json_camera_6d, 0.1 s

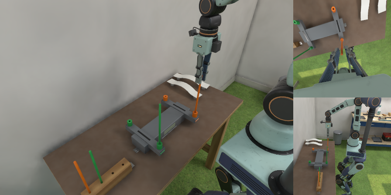R 230 -86 775, 4 79 61, 71 -45 54, 23. Base. Camera 704, -4 -79 -62
{"arm": {"position": [0.230, -0.086, 0.775], "rotation": [-0.703, -0.410, 0.581, 0.710, -0.454, 0.539], "gripper": 0.023}, "base": [0.000, 0.000, 0.000]}

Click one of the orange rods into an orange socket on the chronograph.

{"arm": {"position": [0.230, -0.086, 0.775], "rotation": [-0.702, -0.411, 0.581, 0.710, -0.455, 0.537], "gripper": 0.026}, "base": [0.000, 0.000, 0.000]}
